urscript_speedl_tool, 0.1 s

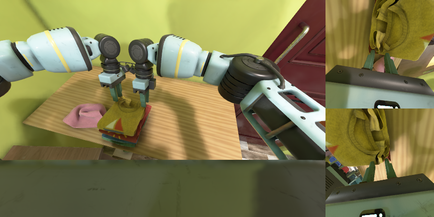R -80 390 299, -6 95 -30, 23 31 92, 28. L -211 390 330, -8 95 -30, -22 -31 -92, 28. Base. Head 0 56. Camera 486, 0 83 56, 100 0 0

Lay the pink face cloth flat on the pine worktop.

speedl(in_tool([0.006, 0.069, -0.022, -0.39, -0.01, 0.01]), a=5) # right
rq_move(190) # right
speedl(in_tool([-0.004, -0.065, -0.012, 0.40, 0.02, 0.00]), a=5) # left
rq_move(191) # left
set_base([0.000, 0.000, 0.00])
set_head([0.00, 0.00])
